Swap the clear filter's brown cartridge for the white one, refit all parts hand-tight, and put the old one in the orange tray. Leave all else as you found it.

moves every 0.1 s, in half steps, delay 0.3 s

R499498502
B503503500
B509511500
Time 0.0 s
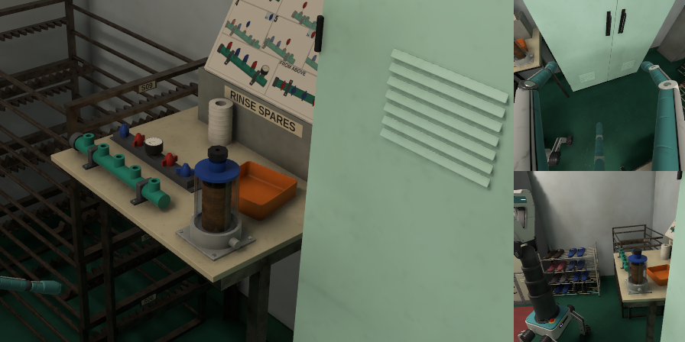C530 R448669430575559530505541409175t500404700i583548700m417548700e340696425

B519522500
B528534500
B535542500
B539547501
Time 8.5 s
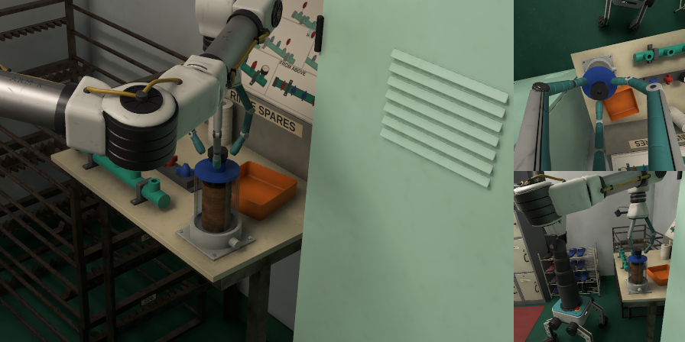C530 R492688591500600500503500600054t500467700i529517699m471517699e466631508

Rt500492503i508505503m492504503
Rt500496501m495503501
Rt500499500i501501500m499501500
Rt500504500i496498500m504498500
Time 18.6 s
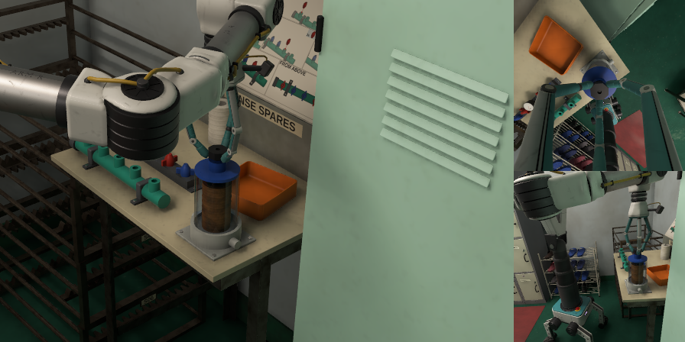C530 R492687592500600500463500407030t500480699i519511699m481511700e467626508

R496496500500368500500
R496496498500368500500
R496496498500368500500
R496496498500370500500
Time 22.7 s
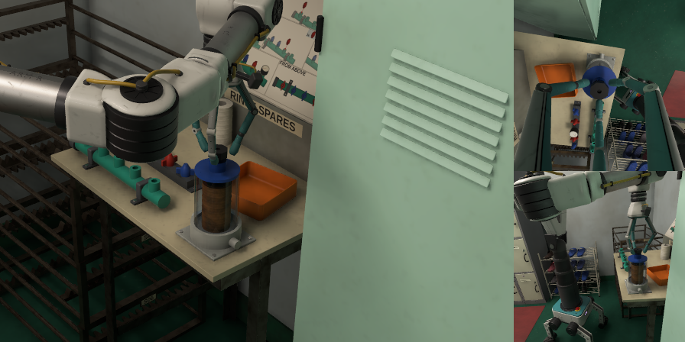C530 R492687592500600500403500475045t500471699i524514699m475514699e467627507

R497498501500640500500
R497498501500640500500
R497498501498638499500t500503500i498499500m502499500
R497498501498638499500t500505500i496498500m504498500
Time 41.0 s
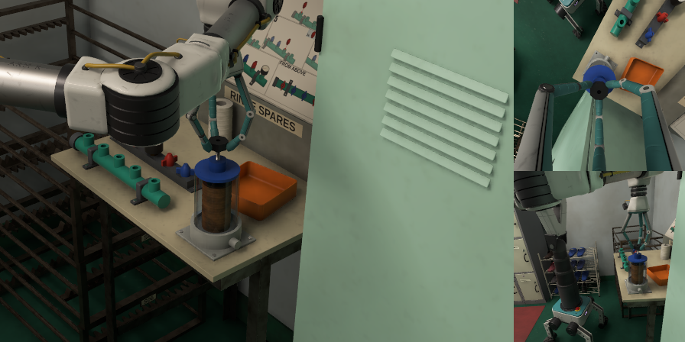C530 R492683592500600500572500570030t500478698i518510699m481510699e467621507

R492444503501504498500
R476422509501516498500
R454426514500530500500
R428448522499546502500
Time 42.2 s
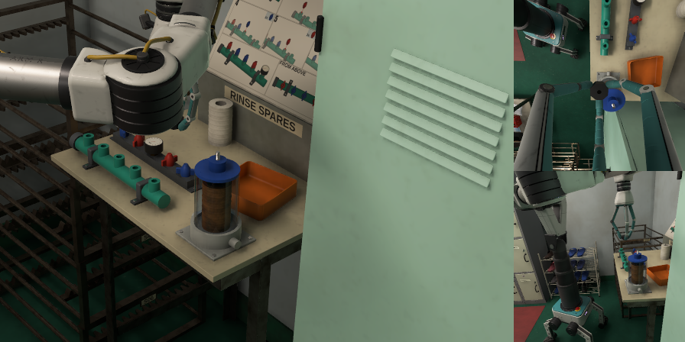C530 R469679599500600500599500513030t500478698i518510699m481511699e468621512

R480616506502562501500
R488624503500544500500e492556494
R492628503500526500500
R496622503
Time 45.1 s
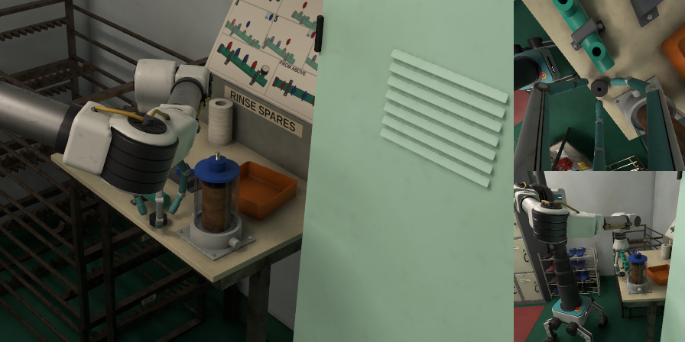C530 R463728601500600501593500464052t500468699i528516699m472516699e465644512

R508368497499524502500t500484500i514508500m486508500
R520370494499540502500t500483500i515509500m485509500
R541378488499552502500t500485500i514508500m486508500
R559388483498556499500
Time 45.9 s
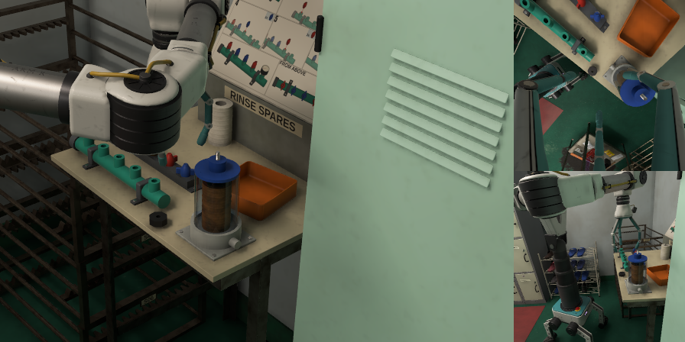C530 R471687599500600500576500435107t500440699i552530699m448530699e467626511

R569534479500534500500e497508488
R546562486498524499500t500502500i498499500m502499500
R520590494498514499500
R505610498t500507500i492495500m508495500
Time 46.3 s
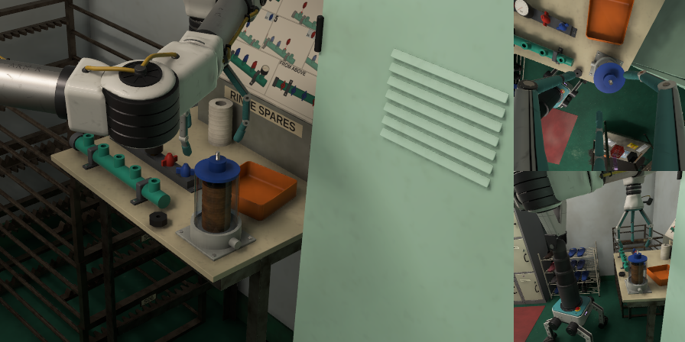C530 R489682593499600500552501414108t500440699i552530699m448530699e467623508

R498614499501502498500t500503500i497498500m503498500
R497604501t500505500i494497500m506497500
R497582501t500499500i501501500m499501500
R497560501t500502500i499499500m501499500
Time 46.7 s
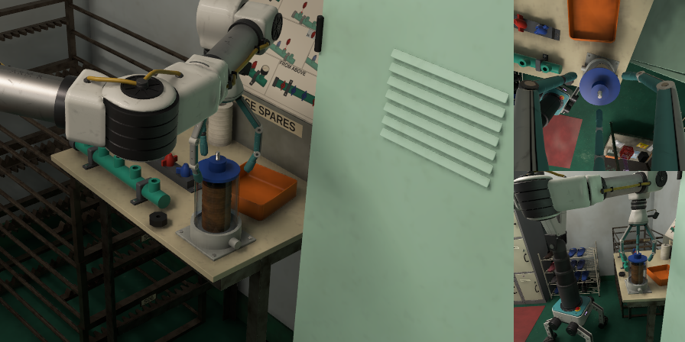C530 R492697592499600499546500411097t500445699i547527699m453527699e467627507

R497536501t500505500i496497500m504497500
R497518501t500505500i496497500m504497500
Rt500505500i495498500m505498500
Rt500505500i495498500m505498500
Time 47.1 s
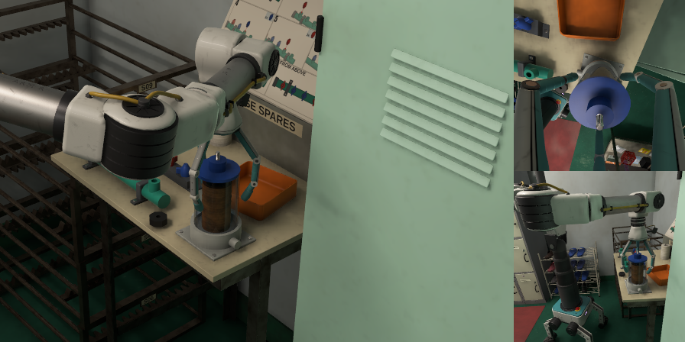C530 R492711592500600500546500411093t500447699i546526699m454526699e466634507

Rt500505500i499500500
Rt500502500i497498500m503498500
Rt500507499i490494499m510494499
R497496501t500512498i482490497m517490497
R497476501t500514498i480489497m519489497
R497450501i481489497
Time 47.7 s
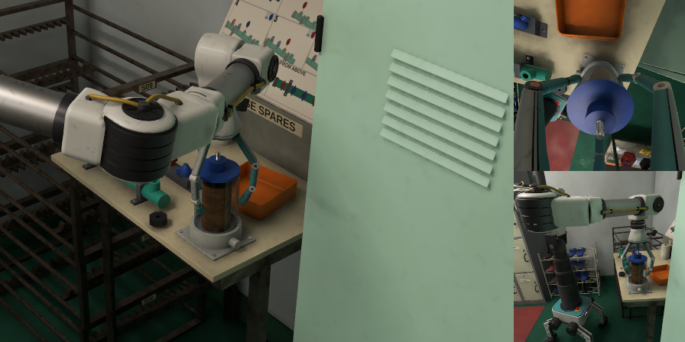C530 R492713592500600500546500411082t500453699i542524700m459524700e465635507

R497424501
R497410501
R497404501
R497404501
R496404503
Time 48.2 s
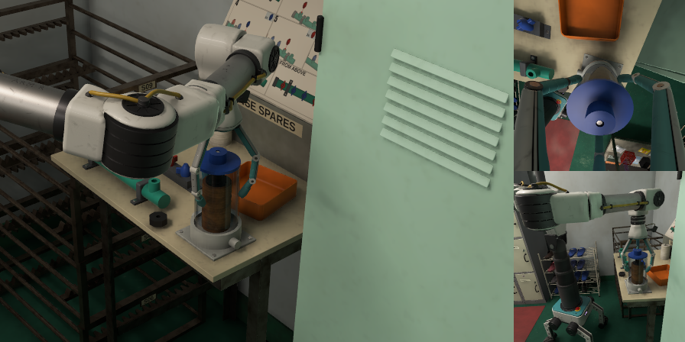C530 R492707592500600500546500411080t500454699i541524699m460523699e466633506

R495406502
R496406503
R497404501
R497402501
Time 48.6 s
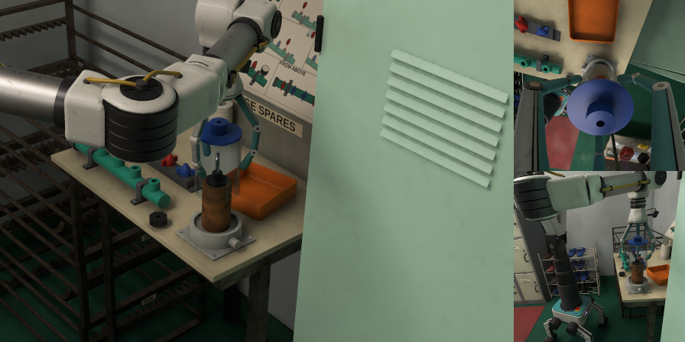C530 R492691592500600500546500411080t500454699i541524699m460523699e466626506

R496400503e501452507
R495398515500496500500m519491497e502432523
R494398532500494500500
R492416560500490500500
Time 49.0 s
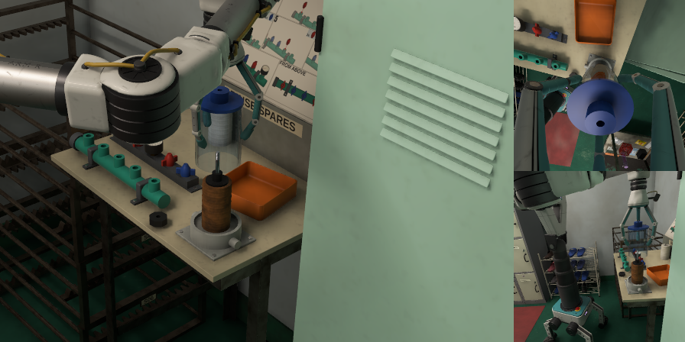C530 R492675592500600500546500411080t500454699i541524699m460523699e467619508

R490444583500490500500
R489486605498488499500
R489518618498486499500
R489548623500484500500e498486603
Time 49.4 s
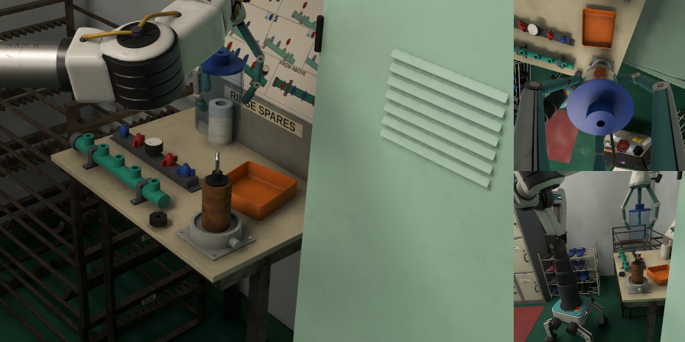C530 R492658596500600501549501413080t500455699i541524699m460523699e468609513

R488564620501484498500e494500594
R489574614501484498500e491514595
R488584607501484498500e489536594
R489592603503484499500e487548593
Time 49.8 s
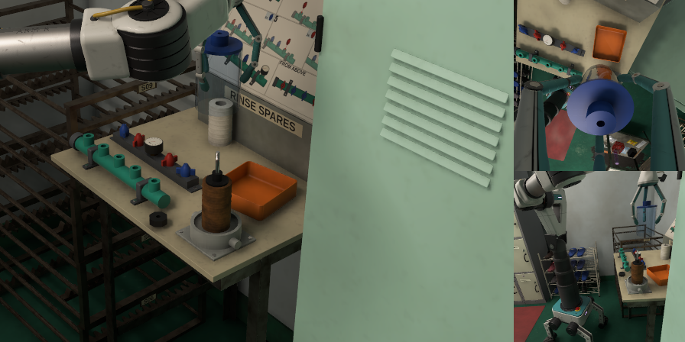C530 R490660615499600499556500417080t500454699i541524699m460523699e469607532

R491594600503484499500e482548591
R489598594503484499500
R491602591501484498500
R490606583501484498500
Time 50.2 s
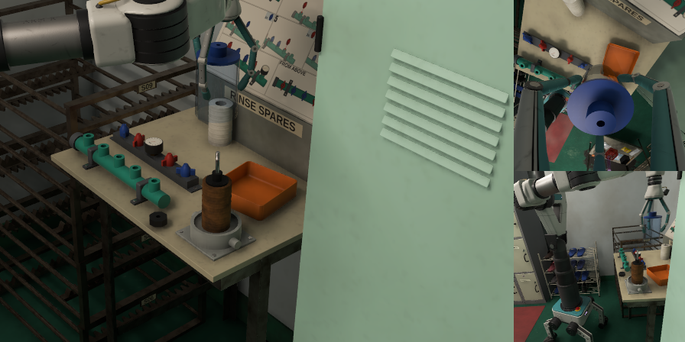C530 R489676636499600500564500424080t500455699i541524699m460523699e466612553

R490612577501484498500
R491608562501488498500
R494604546501492498500
R494588526
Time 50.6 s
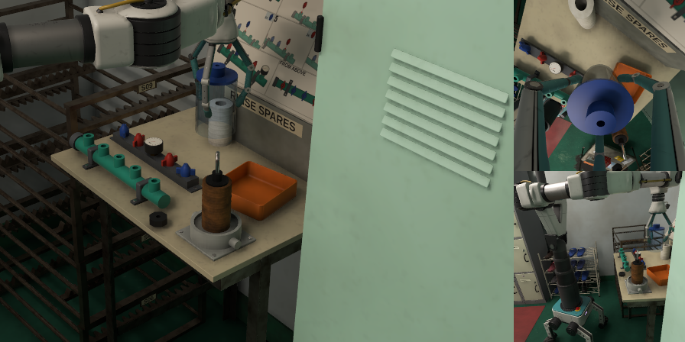C530 R489692650499600500571500429080t500455699i541524699m460523699e462619565

R497570512
R498542504
R497518501
hold
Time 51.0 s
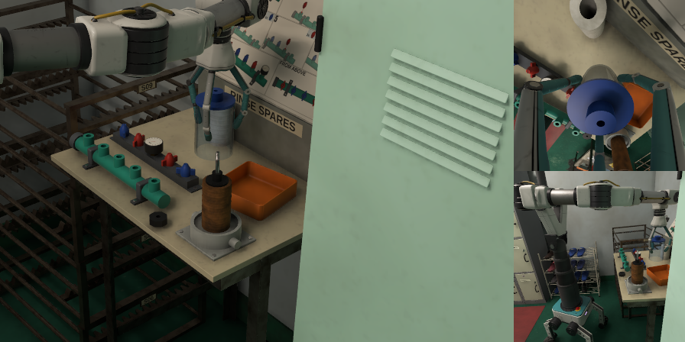C530 R488712659499600499575500434080t500455699i541524699m460523699e456630577

hold
Ri480490497
hold
R496504498
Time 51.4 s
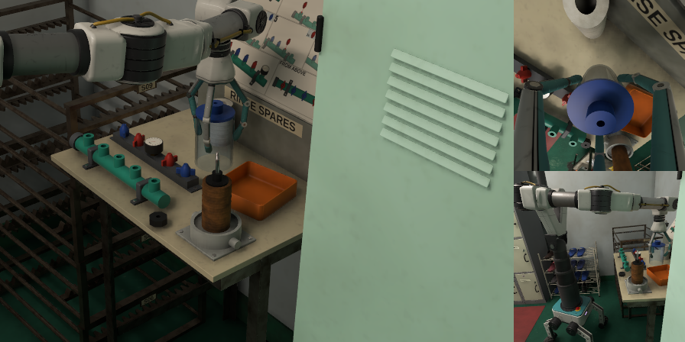C530 R488717660500600500575500434080t500455699i541524699m460523699e455632577

R495514497501498498500
R495518497
R496514500t500511499i483491498m516491498
R497508501t500504499i493496499m507496499
R497506501t500499500i501500500m500501500
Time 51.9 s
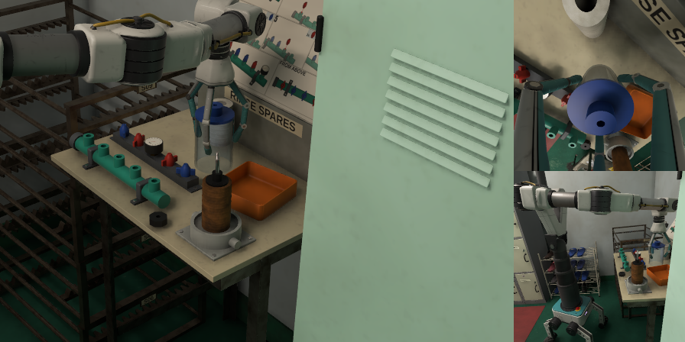C530 R488718659500600500575500434080t500455699i541524699m460523699e456632576

Rt500499500i501501500m499501500
Rt500499500i501501500m499501500
Rt500498500i501501500m498501500
Rt500495500i504502500m496502500
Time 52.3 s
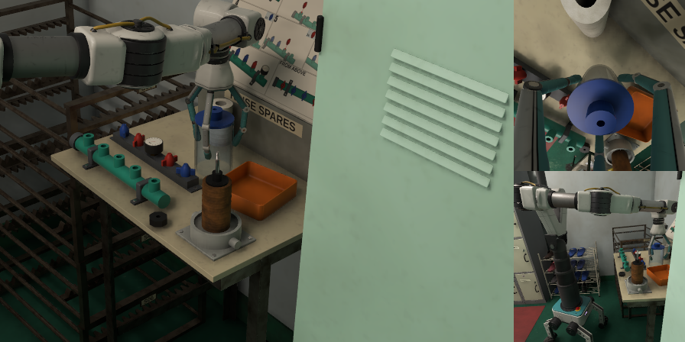C530 R488720659501600500575500434084t500453699i543525699m458524699e455634576

Rt500490500i508505500m492505500
Rt500489500i509505500m491505500
Ri506503500
hold
R496492500
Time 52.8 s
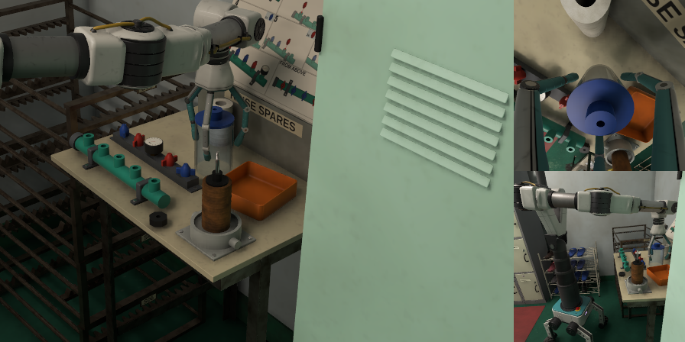C530 R488720659501600500575500434099t500444699i549528699m452528699e455634576

R496468500
R497438501
R498402499
R498380499
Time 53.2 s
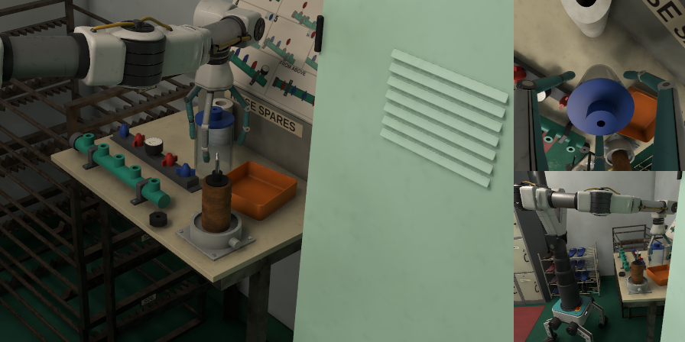C530 R488719659500600500575500434108t500440699i552530699m448530699e456633576

R498368499
R496364498t500505501i497498500m503498500
R496368489500502500500t500510501i492495500m508495500
R498374477500504500500t500513500i490494500m511494500
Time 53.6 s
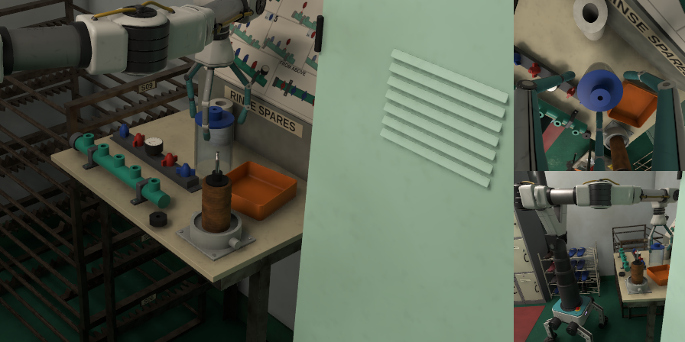C530 R488704659501600501575500434108t500440699i552530699m448530699e457627575

R500384452499510502500t500512500i490494500m511494500
R503394428499512502500t500512500i490494500m510494500
R505406410499516502500t500512500i490494500m510494500
R506416397500516500500t500512500i490494500m510494500
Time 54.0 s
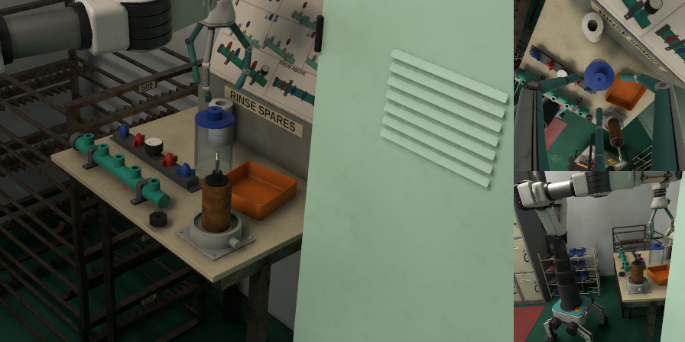C530 R488682657501600501574500433086t500452700i544525699m457525699e459615572

R506428388499518502500t500512500i490494500m510494500
R505438381497518501500t500505500i489494500m510494500
R505450376497518501500t500505500i495498500m504497500
R506462373497518501500i496498500m503498500
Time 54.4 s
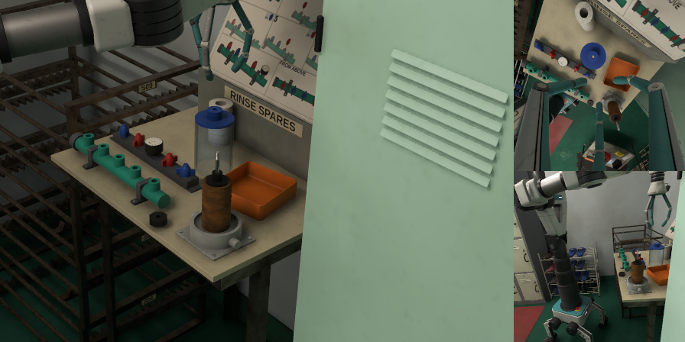C530 R489665639501600501567500426052t500469700i530517700m471517699e465605553

R507480371499518502500t500506499i496497499m505498499
R507498371499516502500t500501500i498499500m502499500
R506524377499516502500
R506550388497516501500
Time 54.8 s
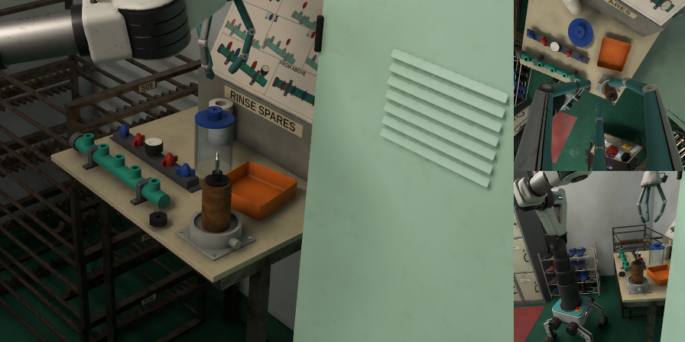C530 R490658620501600501560500420040t500474700i523513699m477513699e468603537

R505582410497516501500
R502604435497514501500
R500620462499510502500
R497624483500506500500
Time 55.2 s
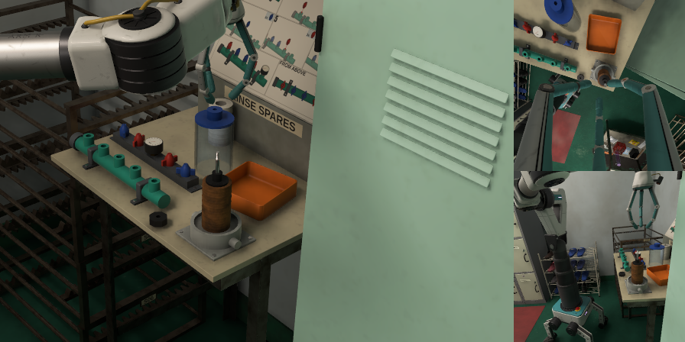C530 R492663599500600501551500414037t500475700i522513699m479512699e468606516

R498618495
R496604500t500504500i497498500m503499500
R497578501t500503499i497498499m503498499
R496554503t500507498i492495498m509495498
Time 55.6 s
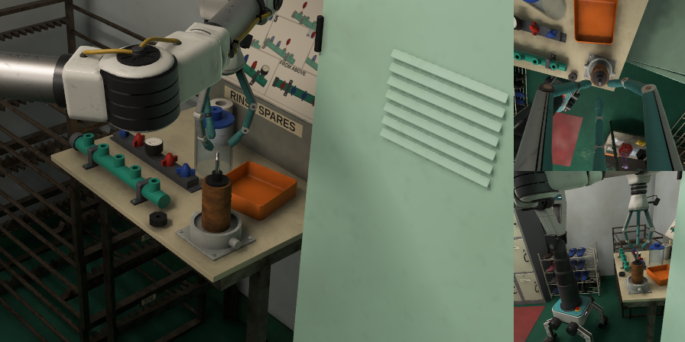C530 R492684592500600500546500411037t500475700i522513699m479512699e467616507

R497530501t500504500i497498500m503498500
R497514501i498499501m502499501
Rt500502501i498499501m501499501
Rt500504500m503498500
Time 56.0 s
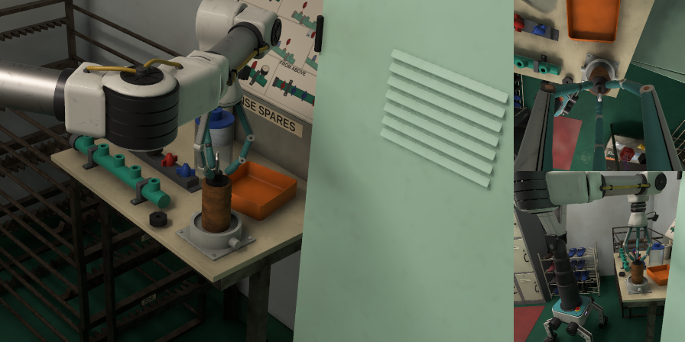C530 R492697592500600500546500411024t500481698i516509698m485509698e467623506

Rt500505500i496498500m504498500
Rt500504500i496498500m504498500
Rt500499500i500500501m499500500
R497492501t500503499i495497498m505497498
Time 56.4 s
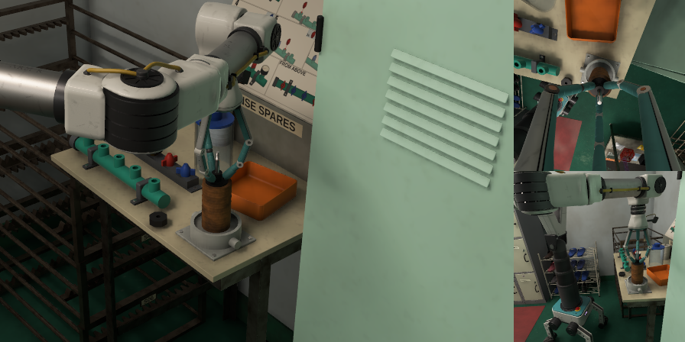C530 R492699592500600500546500411019t500485699i514508699m487508699e467624506

R497472501t500508497i490494496m510494496
R497446501t500512496i486492494m514492495
R496424503e501464503
R496416503t500510497
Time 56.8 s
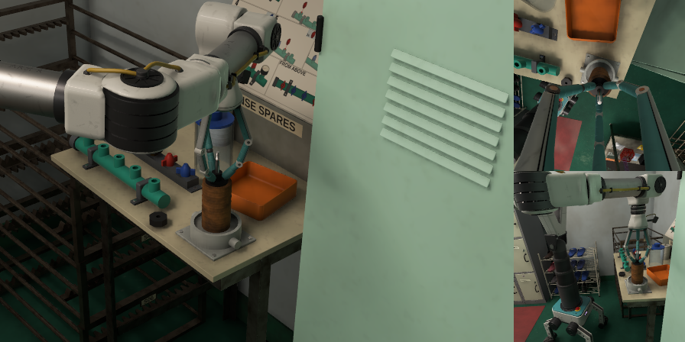C530 R492698592500600500546500411016t500486699i513507700m487507699e467624506

R496412503t500509497m513492495
R495418502
R492426507
R484442519500504500500
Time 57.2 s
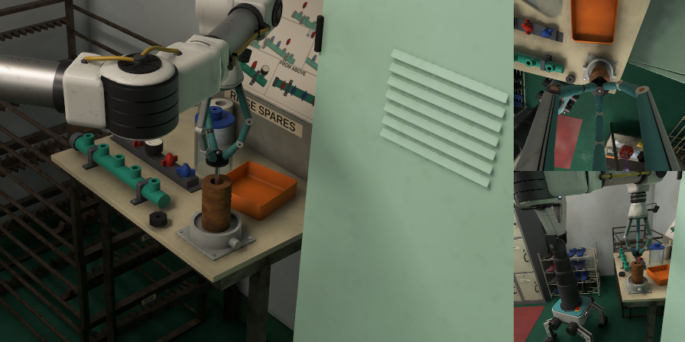C530 R492686592500600500546500411014t500487699i512507699m488507699e467619506

R468464545500510500500
R451490568498516499500
R440522587497522501500
R437552588500524500500
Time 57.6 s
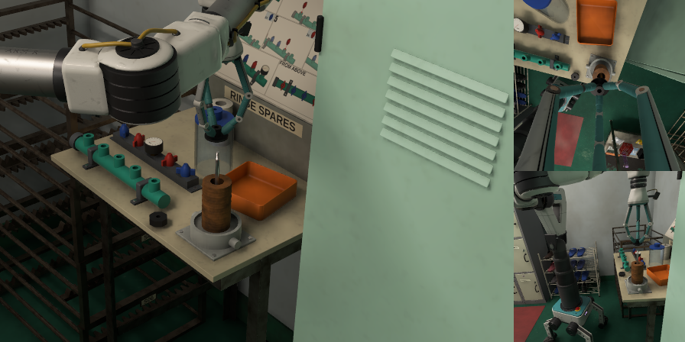C530 R491675594500600501545501411014t500487699i512507699m488507699e467613508

R444582578500526500500
R453600562501526498500
R466614544500526500500e502552534
R478622529502524501500e500556520
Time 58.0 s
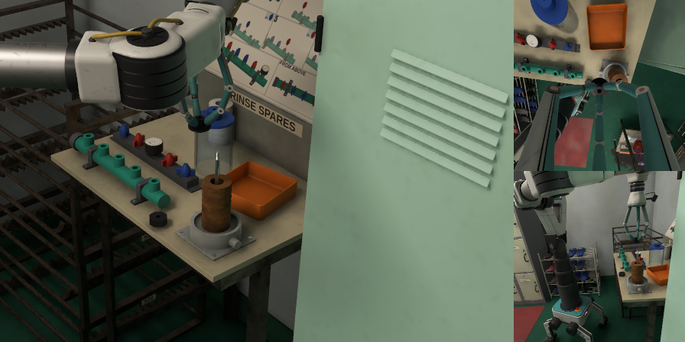C530 R482679607500600500534500406014t500487699i512507699m488507699e469614519

R488628516502516501500
R495628506
R496620503
R497606501
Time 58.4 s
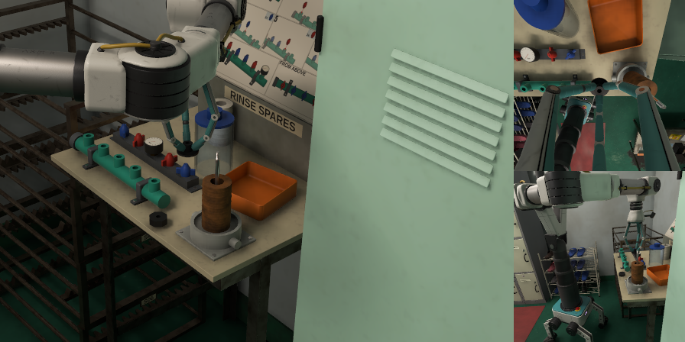C530 R476699615500600500519500402014t500487699i512507699m488507699e469622526

R497584501i488494496
R498562499
R498534499
hold
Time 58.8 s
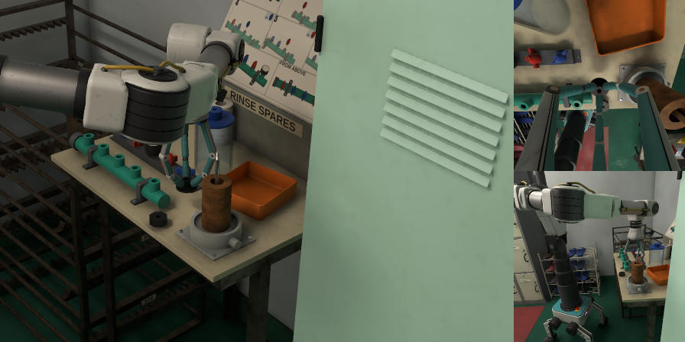C530 R476719616500600500518500402014t500487699i512507699m488507699e468632528

hold
R497498501
hold
R497500501
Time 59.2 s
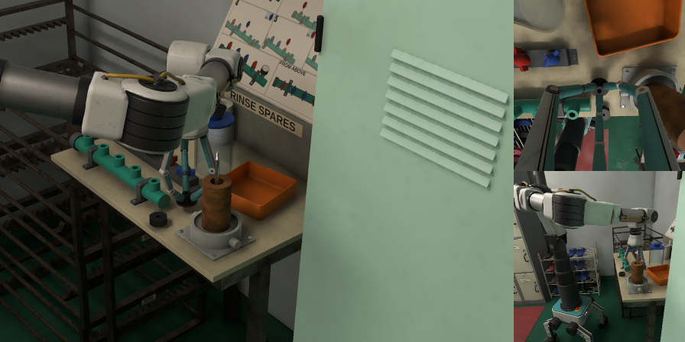C530 R476726615500600500518500402014t500487699i512507699m488507699e468637528

R499508502501500498500
R499514502
R499516502499500497500
R497512501t500506498i492495497m510494496
R497508501t500502499i498499499m503498499
R497506501t500499500i501500500m499500500
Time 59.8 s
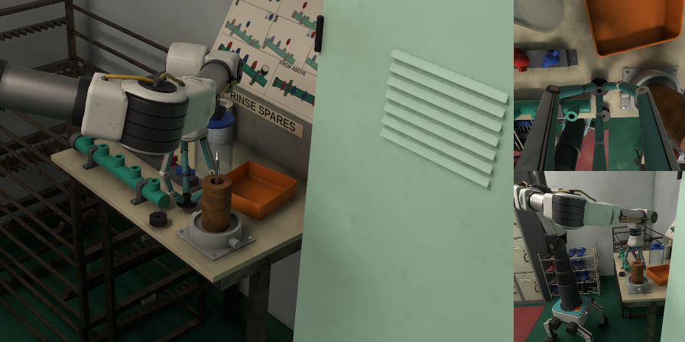C530 R476727616500600501518500402014t500487699i512508699m488507699e468637528

Rt500499500i501501500m499501500
Rt500498500i501501500m498501500
Rt500498500i502501500m498501500
Rt500494500i505503500m495503500
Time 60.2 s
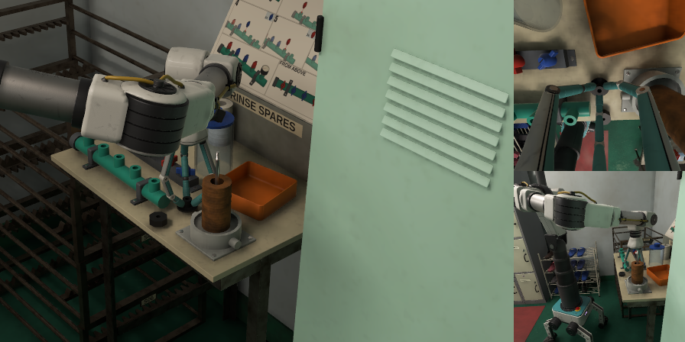C530 R477729616501600500518500402017t500486699i513508699m487507699e467638529

Rt500491500i508504500m493504500
hold
hold
R498470499t500499501
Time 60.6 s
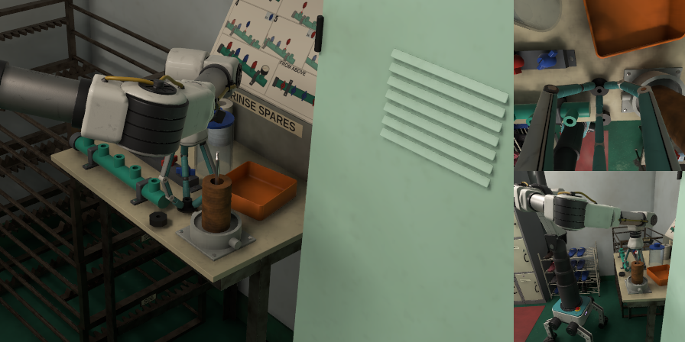C530 R477730616501600500518500402023t500482699i515510699m484509699e467638529

R498440499t500496501i503502500m497502500
R498400499502500496500t500491500i508504500m492505500
R496380498503496493500t500486500i512507500m488507500
R497374492510488478500t500484500i514508500m485508500
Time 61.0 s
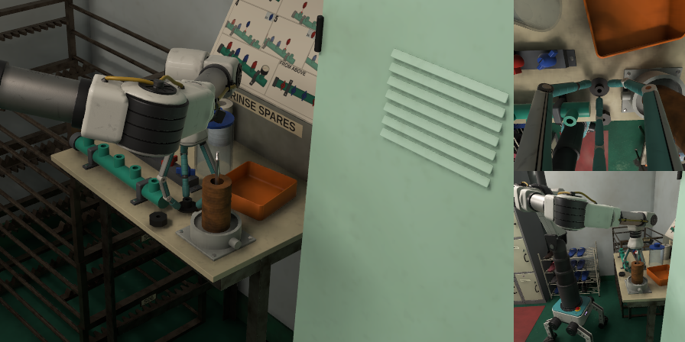C530 R477729615501600500518500402037t500475699i522513699m479512699e467638529

R497382483516478466500t500484500i515509500m485508500
R503394470522470453500t500489500m489506500
R508404460524468449500t500494500
R517416449525468447500i502501500
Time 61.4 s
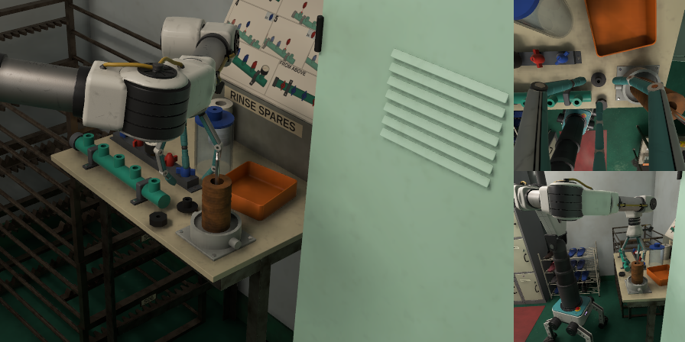C530 R477711615506600502520501402066t500460700i534520699m466520699e469629525

R524426438525468447500e468464361
R529440428525466447500
R534456419524468449500
R537476416522470453500
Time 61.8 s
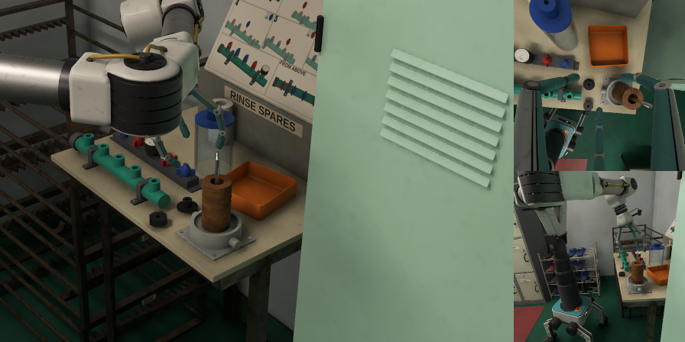C530 R481692609535591521540506409089t500449700i544526699m456525699e466618502

R537496420519474458500
R528520440514482469500
R517542464508490482500
R507570485
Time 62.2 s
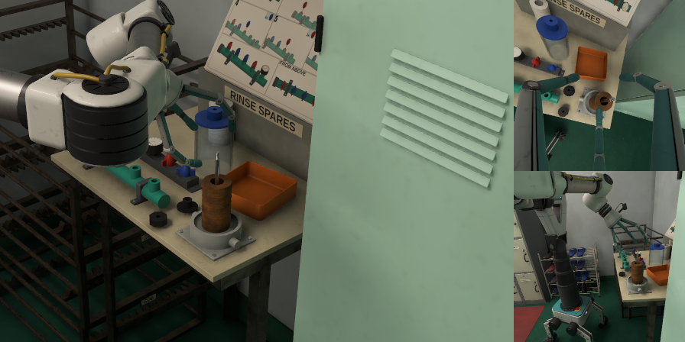C530 R488684598553575539556504418090t500449700i544526700m456525699e457618482

R504594497t500503500i498499500m503499500
R497606501t500505500i496497500m504498500e505536509
R497604501t500505500m504498500
R497582501t500501500i498499500m502499500
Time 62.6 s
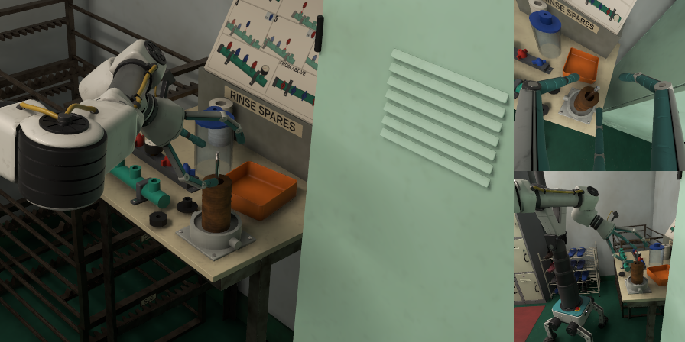C530 R492690590559564549564500423090t500449700i544526700m456525699e448623468

R496560500t500506499i493496499m508495499
R496534500t500502500i498499500m502499500
R498516499t500505500i496498500m504497500
R497504501t500505501i496498501m504498501
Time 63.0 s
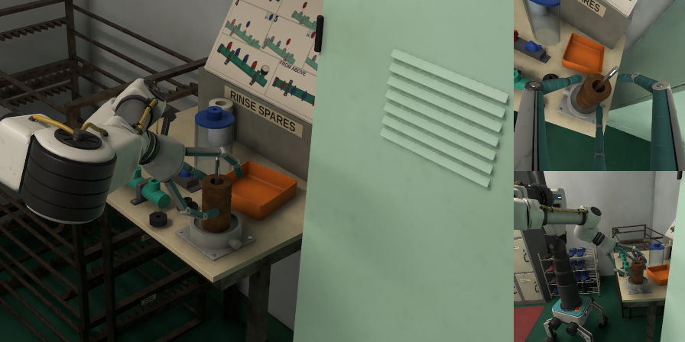C530 R493707590559565549564500423081t500454700i541523700m459524699e449629471

Rt500505500i496498500m504498500
Rt500505500i496498500m504498500
Rt500500499i495497500m500499500
hold
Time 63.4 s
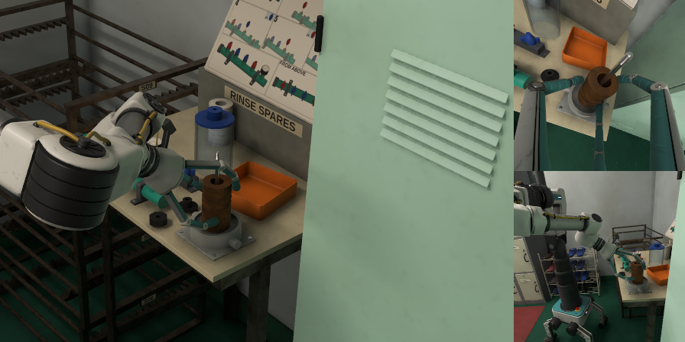C530 R493712590559564549563500423069t500460700i536520699m465520699e450632472

R499492502497498501500t500505499i496497499m505497499
R499470502491500509500t500511499i493495498m511494498
R501438503485500517500t500514498i489493497m515491497
R504400506479500526500i489492497m512491497
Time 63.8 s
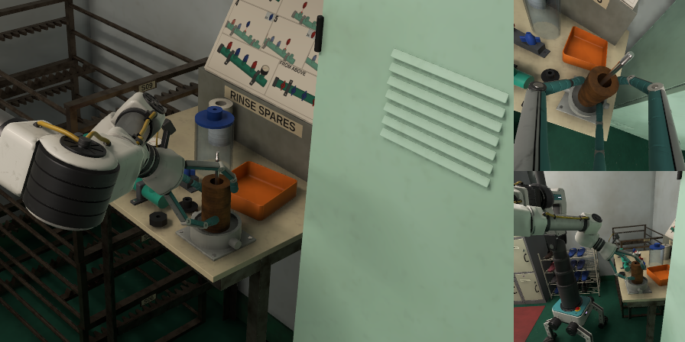C530 R492712590559565549563500423064t500460699i532519700m466519700e450632472

R504376506477500527500i490491498m509491498
R499362506480498524500t500512498i492490498m505493499e511428514
R497358505484498519500i492489498e507432510
R496362503e499440502
